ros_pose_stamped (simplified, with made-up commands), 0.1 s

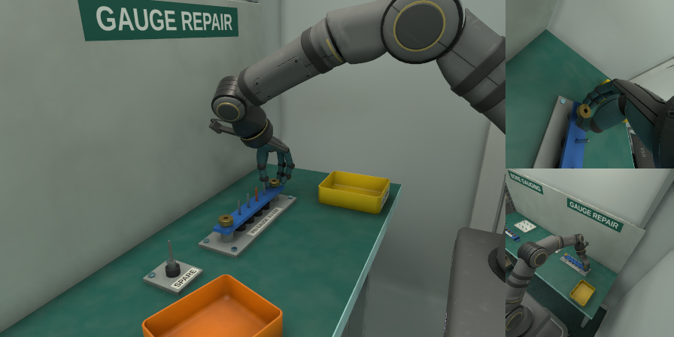R 525 -75 853, 0 0 -100, -37 -93 0, 26, tips 13 20 104, 20 58 105, 5 59 105. Base. Camera 199 552 1142, 48 -80 -35, -86 -51 -3
pose: {position: {x: 0.5249, y: -0.0751, z: 0.8533}, orientation: {x: -0.982, y: 0.187, z: 0.000, w: 0.000}}
gripper: {position: 0.0264}
thumb: {thumb_x: 0.0128, thumb_y: 0.0199, thumb_z: 0.1044}
index: {index_x: 0.0202, index_y: 0.0585, index_z: 0.1054}
middle: {middle_x: 0.0055, middle_y: 0.0593, middle_z: 0.1049}
base: {forward: 0.0000, left: 0.0000, turn_left: 0.000}

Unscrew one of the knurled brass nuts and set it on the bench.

pose: {position: {x: 0.5250, y: -0.0746, z: 0.8531}, orientation: {x: -0.986, y: 0.165, z: 0.000, w: 0.000}}
gripper: {position: 0.0193}
thumb: {thumb_x: 0.0128, thumb_y: 0.0239, thumb_z: 0.1044}
index: {index_x: 0.0202, index_y: 0.0545, index_z: 0.1054}
middle: {middle_x: 0.0055, middle_y: 0.0553, middle_z: 0.1049}
